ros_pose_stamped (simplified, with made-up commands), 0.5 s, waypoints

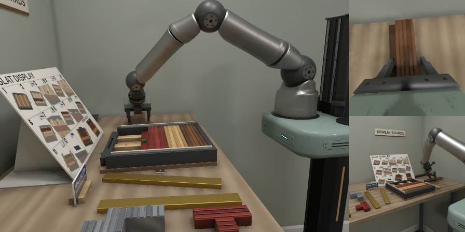R 624 -258 872, 0 -59 -81, -100 1 0, 74. Base. Camera 598 884 1150, -11 -97 -23, -99 12 -3
pose: {position: {x: 0.6243, y: -0.2576, z: 0.8724}, orientation: {x: 0.670, y: -0.675, z: 0.218, w: 0.218}}
gripper: {position: 0.0740}
base: {forward: 0.0000, left: 0.0000, turn_left: 0.000}

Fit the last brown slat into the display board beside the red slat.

pose: {position: {x: 0.6252, y: -0.2580, z: 0.8736}, orientation: {x: 0.667, y: -0.679, z: 0.219, w: 0.214}}
gripper: {position: 0.0452}
base: {forward: 0.0000, left: 0.0006, turn_left: 0.000}
